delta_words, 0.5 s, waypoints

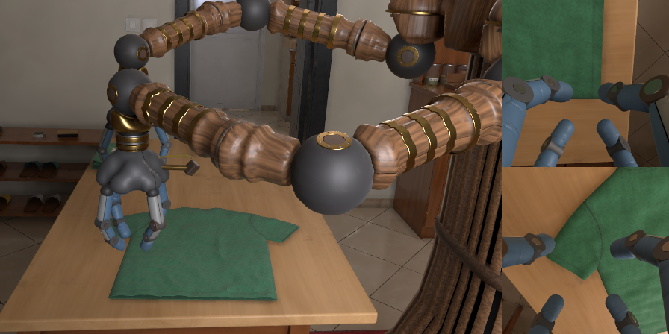R -267 428 1196, 1 100 0, 45 0 -89, 89, tips 0 -59 179, 51 0 179, 0 49 179, -51 0 179. L -201 459 886, 0 100 0, 74 0 -67, 47, tips 0 33 179, 34 0 179, 0 -33 179, -33 0 179. Base. Camera 584, 2 33 94, 100 -5 0

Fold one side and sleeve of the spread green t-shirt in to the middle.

R left 28 down 18 near 5 cw 9 close 38t500524500i484500500m500485500r516500500 L left 9 down 12 near 3 tipaway 0 close 1i500500500m500500500r500500500
